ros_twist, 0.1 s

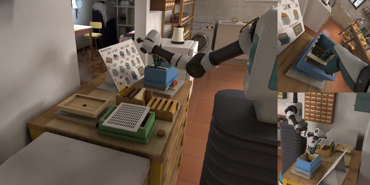R 507 -560 167, 0 -2 -100, -16 -99 2, 10, tips 15 34 124, 23 59 125, 7 59 124, -10 43 56, -22 41 51. Base. Camera 172 683 572, 31 -85 -42, -94 -35 1

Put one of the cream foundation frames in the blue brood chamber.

twist: {linear: {x: -0.024, y: 0.009, z: -0.005}, angular: {x: 0.00, y: 0.00, z: 0.00}}
gripper: {position: 0.000}
thumb: {thumb_x: 0.000, thumb_y: 0.000, thumb_z: 0.000}
index: {index_x: 0.000, index_y: 0.000, index_z: 0.000}
middle: {middle_x: 0.000, middle_y: 0.000, middle_z: 0.000}
ring: {ring_x: 0.000, ring_y: 0.000, ring_z: 0.000}
little: {little_x: 0.000, little_y: 0.000, little_z: 0.000}
cmd_vel: {linear: {x: 0.000, y: 0.000}, angular: {z: 0.00}}
